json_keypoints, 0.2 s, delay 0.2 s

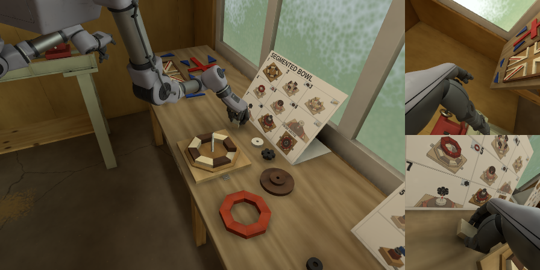R 452 -347 818, 0 0 -100, 22 -98 0, 24, tips 15 27 124, 22 66 125, 5 66 125, -11 40 61, -27 38 55. L 398 338 1004, 36 52 -77, -87 -11 -48, 96, tips 15 12 123, 26 -105 124, 5 -106 125, -16 -106 122, -40 -102 103. Base. Camera -364 -681 1461, 65 41 -64, 53 -85 -1
{"right": {"points": [451.9, -347.0, 937.7, 447.5, -325.0, 817.8, 457.1, -368.2, 817.7], "thumb": [14.6, 27.2, 123.9], "index": [22.2, 66.4, 125.0], "middle": [5.0, 66.5, 125.0], "ring": [-11.4, 40.1, 60.8], "little": [-27.2, 37.8, 55.4]}, "left": {"points": [354.6, 276.0, 1096.5, 347.9, 331.7, 975.6, 448.8, 344.2, 1031.5], "thumb": [15.0, 12.0, 123.1], "index": [25.9, -105.4, 124.4], "middle": [5.0, -106.2, 125.3], "ring": [-16.1, -106.3, 121.7], "little": [-39.7, -102.0, 103.2]}, "base": [0.0, 0.0, 0.000]}

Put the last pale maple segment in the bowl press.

{"right": {"points": [383.5, -373.5, 975.8, 380.5, -358.9, 855.8, 386.2, -388.1, 855.8], "thumb": [16.2, 46.1, 118.1], "index": [21.3, 56.0, 122.0], "middle": [5.0, 55.6, 121.1], "ring": [-11.5, 41.1, 56.4], "little": [-27.2, 38.3, 53.1]}, "left": {"points": [354.6, 275.9, 1096.5, 347.9, 331.6, 975.6, 448.8, 344.1, 1031.5]}}
